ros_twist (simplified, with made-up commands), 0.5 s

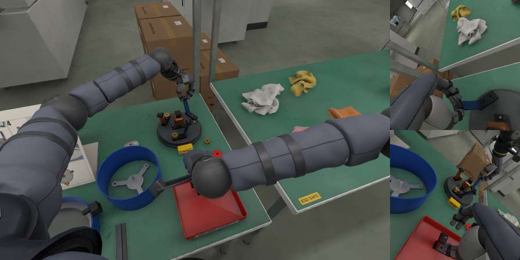R 363 119 948, 3 -2 -100, 82 57 1, 36, tips 15 21 124, 24 72 125, 6 72 125, -10 40 66, -21 40 59. L 691 281 964, 0 11 -99, -90 43 5, 16, tips 16 -30 124, 24 -61 125, 7 -61 125, -10 -43 56, -22 -42 51. Base. Head 20 48. Camera 125 27 1439, 63 23 -74, 34 -94 0

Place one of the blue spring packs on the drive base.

right_twist: {linear: {x: 0.000, y: 0.000, z: 0.000}, angular: {x: 0.00, y: 0.00, z: 0.00}}
right_gripper: {position: 0.036}
right_thumb: {thumb_x: 0.000, thumb_y: 0.000, thumb_z: 0.000}
right_index: {index_x: 0.000, index_y: 0.000, index_z: 0.000}
right_middle: {middle_x: 0.000, middle_y: 0.000, middle_z: 0.000}
right_ring: {ring_x: 0.000, ring_y: 0.000, ring_z: 0.000}
right_little: {little_x: 0.000, little_y: 0.000, little_z: 0.000}
left_twist: {linear: {x: -0.001, y: 0.000, z: -0.021}, angular: {x: 0.00, y: 0.00, z: 0.00}}
left_gripper: {position: 0.001}
left_thumb: {thumb_x: 0.000, thumb_y: 0.000, thumb_z: 0.000}
left_index: {index_x: 0.000, index_y: 0.000, index_z: 0.000}
left_middle: {middle_x: 0.000, middle_y: 0.000, middle_z: 0.000}
left_ring: {ring_x: 0.000, ring_y: 0.000, ring_z: 0.000}
left_little: {little_x: 0.000, little_y: 0.000, little_z: 0.000}
cmd_vel: {linear: {x: 0.000, y: 0.000}, angular: {z: 0.000}}
head: {pan: 0.00, tilt: 0.00}
